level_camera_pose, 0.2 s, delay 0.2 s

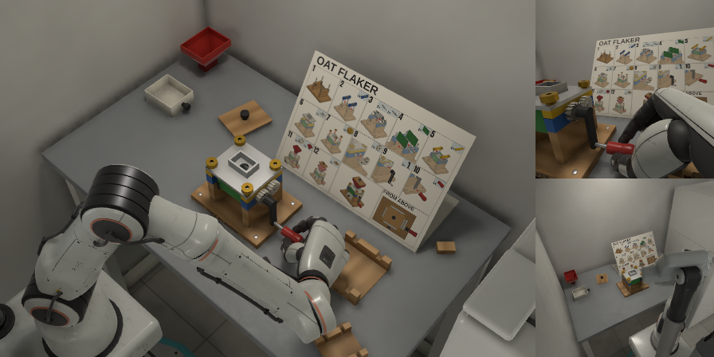R 35 1206 800, -37 71 60, 65 -27 71, 5, tips 22 48 176, 23 84 178, 10 64 89, -15 61 79, -31 60 72. Base. Camera 2101, -1 78 63, 100 2 0
R509802450463571560565473571005t500500500i500500500m500500500r500500500l500500500 B500500500

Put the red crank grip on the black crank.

R507802452462571560565475571000t502518495i502483494l501499500
